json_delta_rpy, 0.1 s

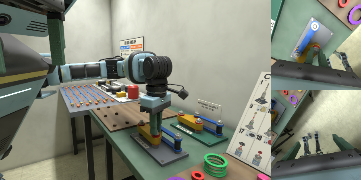R 398 -169 310, 0 0 -100, 0 -100 0, 110. L 577 128 68, 0 0 -100, -57 -82 0, 16. Base. Camera 558 -380 317, -9 97 -22, 100 9 -1

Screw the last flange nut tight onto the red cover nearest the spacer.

{"left": {"rotation": {"roll": 0.0, "pitch": 0.0, "yaw": -12.7}, "grip": 0.09}}
